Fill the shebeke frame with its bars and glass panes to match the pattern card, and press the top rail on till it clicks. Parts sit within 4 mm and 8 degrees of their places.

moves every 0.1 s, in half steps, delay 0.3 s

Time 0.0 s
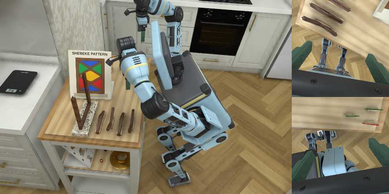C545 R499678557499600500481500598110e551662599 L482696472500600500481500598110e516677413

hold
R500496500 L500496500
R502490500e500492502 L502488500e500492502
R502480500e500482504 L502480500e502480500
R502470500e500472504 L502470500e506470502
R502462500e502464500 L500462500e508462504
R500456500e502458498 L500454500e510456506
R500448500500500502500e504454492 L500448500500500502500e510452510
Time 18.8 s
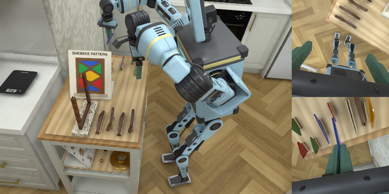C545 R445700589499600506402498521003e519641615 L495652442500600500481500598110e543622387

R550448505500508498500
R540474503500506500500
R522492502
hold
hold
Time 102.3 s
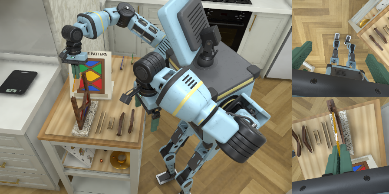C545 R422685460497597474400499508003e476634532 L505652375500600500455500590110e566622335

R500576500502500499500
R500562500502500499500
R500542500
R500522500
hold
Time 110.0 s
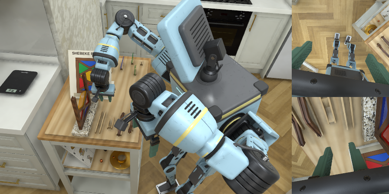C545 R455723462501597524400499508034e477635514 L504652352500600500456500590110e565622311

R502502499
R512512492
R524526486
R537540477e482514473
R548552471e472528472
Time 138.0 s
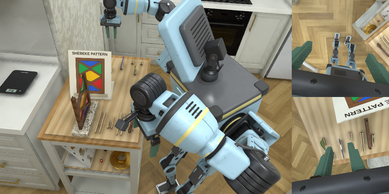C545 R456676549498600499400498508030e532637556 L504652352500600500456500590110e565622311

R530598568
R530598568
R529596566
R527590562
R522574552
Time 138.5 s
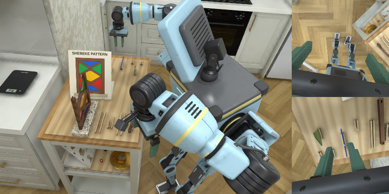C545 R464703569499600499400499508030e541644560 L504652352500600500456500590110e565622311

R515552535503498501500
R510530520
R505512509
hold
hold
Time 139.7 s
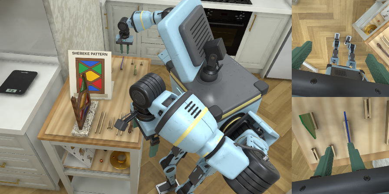C545 R472728585498600501400498507030e543650562 L504652352500600500456500590110e565622311

R559540461497502499500
R542544472
R523546484
R510544493
R502540499
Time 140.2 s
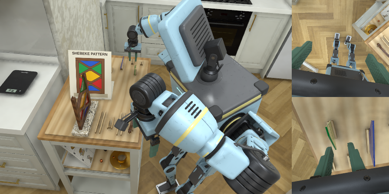C545 R487737575498600500400498509030e554647560 L504652352500600500456500590110e565622311

R500532500
R500522500
R500510500
hold
R500500500
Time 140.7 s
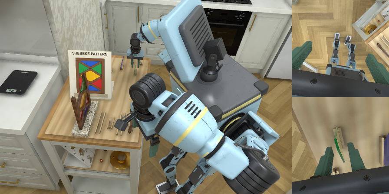C545 R490749573499600500400499509030e552649561 L504652352500600500456500590110e565622311

R500500500502500499470
hold
hold
hold
hold
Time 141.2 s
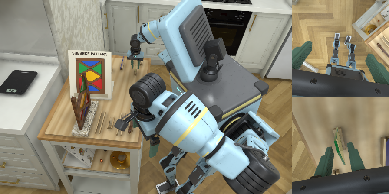C545 R490750573499600501400499509022e552650561 L504652352500600500456500590110e565622311

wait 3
R500482500
R498462501
R500442500
R501426497e532478488
R495412480
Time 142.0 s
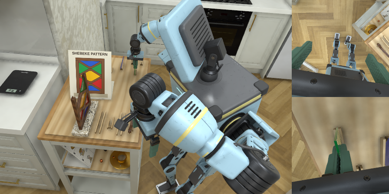C545 R490750573499600500400499509003e552649561 L504652352500600500456500590110e565622311

R489406461498500501500
R484408437
R479412419
R475416412
R474418410
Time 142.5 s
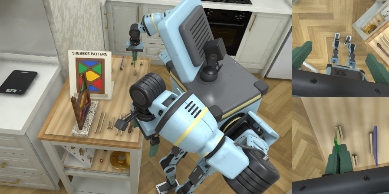C545 R489727568499600501400499509003e559641558 L504652352500600500456500590110e565622311

R476418409e487496500
R476418409e479524515
R474416410e462524517
R473416411
R470422410e438474493
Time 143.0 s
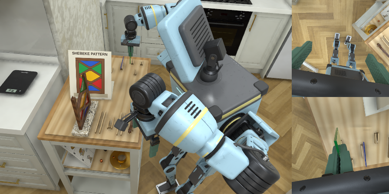C545 R483706547499600501400499509003e558634554 L504652352500600500456500590110e565622311

R465428408e431462483
R452438405e415462478
R439450406e402466471
R428466411e400468461
R423482418e404466452
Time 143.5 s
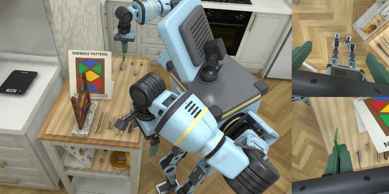C545 R476681519499600501400499509003e544631554 L504652352500600500456500590110e565622311

R418490423498502501500e410464442
R413494425e416462432
R411502426e415474429
R409502427
R419502438
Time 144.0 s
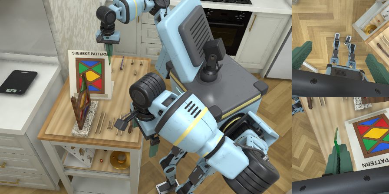C545 R457672495500600500400499509003e518621542 L504652352500600500456500590110e565622311

R441502454e446506456
R463502472e465514480
R484502490e483510493
hold
hold
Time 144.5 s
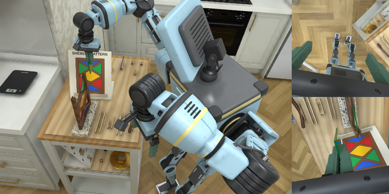C545 R436672477500600500400500508003e498617524 L504653352500600500456500590110e565622311

hold
R489502479e485504488
R478506457e466510472
R467510434503500501500e451518456
R458512418e439526441
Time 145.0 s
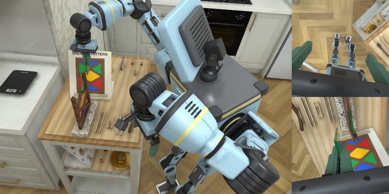C545 R434672476499600499400499509003e496618523 L504652352500600500456500590110e565622311

R457512412e437532433
R460512417e445534436
R472526440e459528449
R482532464e476522474
R492532484e481524494
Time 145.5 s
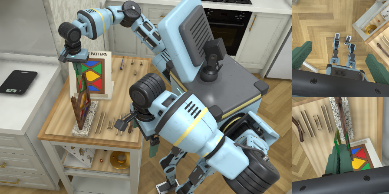C545 R425675457499600500400499508003e482623509 L504652352500600500456500590110e565622311

R498530496e487522505
R501524502500500500500
R500514500
R500510500
hold
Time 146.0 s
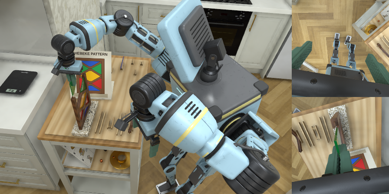C545 R421683447499600500400499509003e475631503 L504653352500600500456500590110e565622311

hold
hold
R500500500
R500490500
R500488500
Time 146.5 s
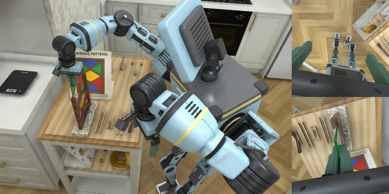C545 R421684447499600499400499509003e475631503 L504653352500600500456500590110e565622311

hold
hold
hold
R499506503
R499512503
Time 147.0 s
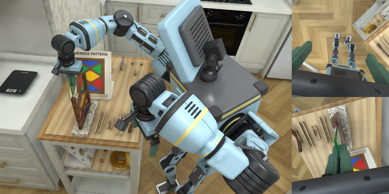C545 R421682447499600500400499509003e475630503 L504652352500600500456500590110e565622311

R501512502
R501510502
R501510502
hold
hold
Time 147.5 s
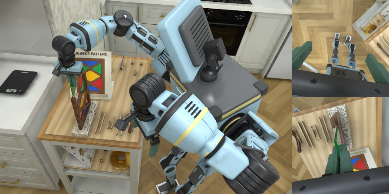C545 R421684448499600500400499509003e475631504 L504652352500600500456500590110e565622311

R500500500
R500490500
R500488500
hold
hold
hold
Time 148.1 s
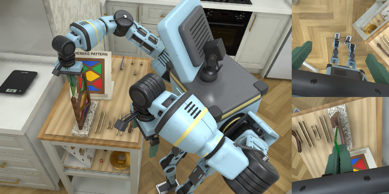C545 R421683448499600500400499509003e475631503 L504653352500600500456500590110e565622311

R500506500
R502512499
R502514499
R502512499
R500508500
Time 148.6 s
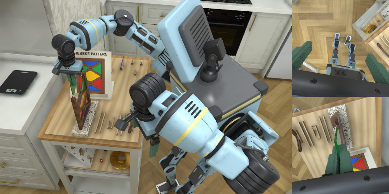C545 R421683448499600500400499509003e475630503 L504652352500600500456500590110e565622311

hold
hold
hold
R498510501
R497524499
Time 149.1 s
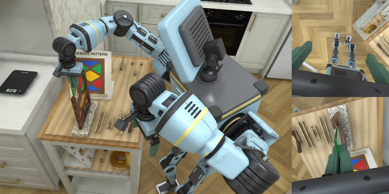C545 R421685448499600500400499508003e475631504 L504652352500600500456500590110e565622311

R497540499
R497550499
R497558499
R497562499
R497554499
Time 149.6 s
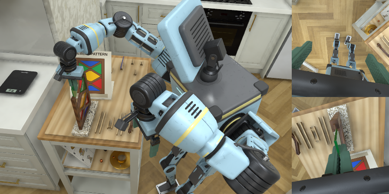C545 R421691447500600500400500508003e474633504 L504652352500600500456500590110e565622311

R498538501
R498526501
R498516501
R497512499
R496510497
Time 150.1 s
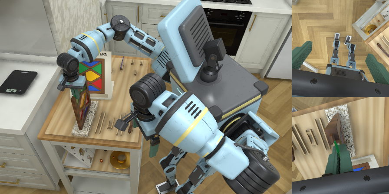C545 R421705447499600500400499508003e472638505 L504652352500600500456500590110e565622311

hold
hold
hold
R496504502500500500517
hold
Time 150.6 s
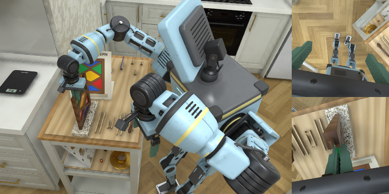C545 R421707447499600500400499508003e471638504 L504652352500600500456500590110e565622311

hold
hold
R502496499
R502484499
R500466500
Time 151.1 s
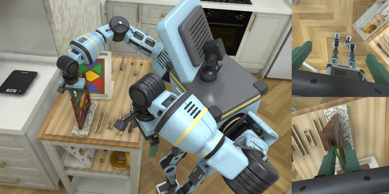C545 R420707447499600500400499508020e471639504 L504652352500600500456500590110e565622311

R499444498
R500430500
R500426500
R500430500
R500446500
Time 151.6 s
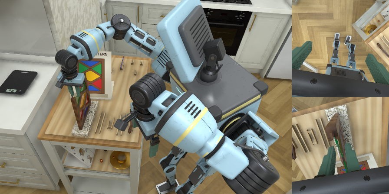C545 R421698447499600500400499508020e473636504 L504652352500600500456500590110e565622311

R500464500
R500484500
R500494500
hold
hold
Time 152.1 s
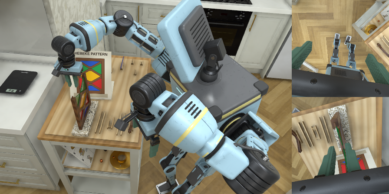C545 R421683447499600500400499508020e475630503 L504652352500600500456500590110e565622311

B500499501
B497495508
B491488522
B486480536
B483474547
B481470552
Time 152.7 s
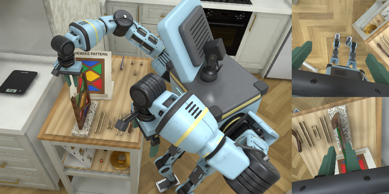C545 R420683446499600500400499507020e475630502 L504653352500600500455500589110e566622312

B481470552
B483474546
B487480536
B492488523
hold
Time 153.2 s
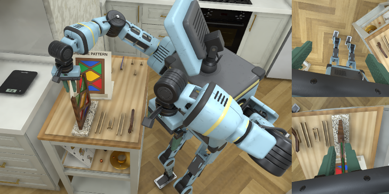C545 R421683436499600500400499490020e465630500 L520652358500600500440500580110e588622328

hold
hold
hold
hold
hold
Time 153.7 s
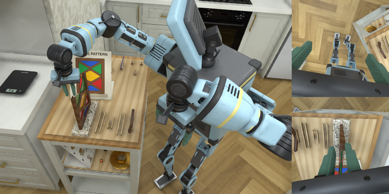C545 R422683431499600500402499483020e460630498 L526652360500600500434500576110e596622336

hold
hold
R516496509502502500514
R536494523504504501500
R557500535506508501500
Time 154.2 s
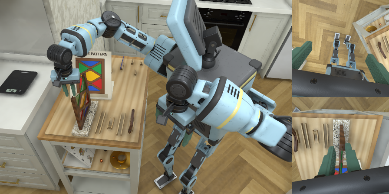C545 R422683431499600500402499483020e461630498 L526652360500600500435500576110e596622336

R570514542510510500500
R577536545513510501500
R578556547513512501500
R578564547512512499500
R578564547512512499500
